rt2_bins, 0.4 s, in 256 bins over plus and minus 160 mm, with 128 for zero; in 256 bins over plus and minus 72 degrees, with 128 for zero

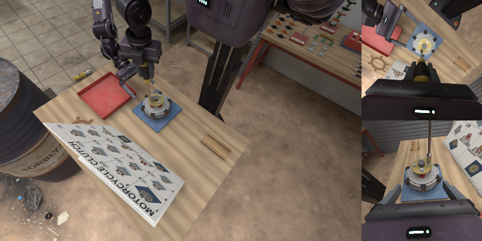R 337 -178 936, 0 84 -54, 100 -1 0, 110. L 364 -92 1113, 1 1 -100, -50 87 0, 29. Base. Camera 611 255 1539, -38 -28 -88, -65 76 4

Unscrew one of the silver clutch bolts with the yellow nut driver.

0 128 128 128 128 128 128 0 128 129 128 128 127 43 254 128 128 128
